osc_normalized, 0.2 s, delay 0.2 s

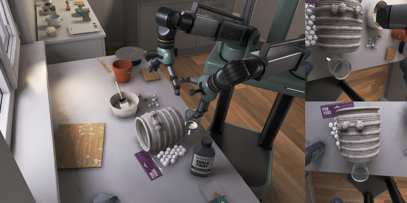R 559 -366 320, 6 4 -100, -65 -76 -7, 126, tips 0 -99 128, 12 98 132, -12 98 132. L 576 -258 292, -28 -57 -78, -52 -59 62, 126, tips 0 73 146, 12 -72 146, -12 -72 146. Camera 1303 -96 853, -72 -30 -62, -41 91 3

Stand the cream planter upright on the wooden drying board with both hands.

[0.001, -0.001, -0.117, 0.000, 0.000, 0.000, -1.00, 0.000, 0.000, 0.000, 0.000, 0.000, 0.000, 0.000, 0.000, 0.000, 0.003, 0.005, -0.114, 0.000, 0.000, 0.000, -1.00, 0.000, 0.000, 0.000, 0.000, 0.000, 0.000, 0.000, 0.000, 0.000]
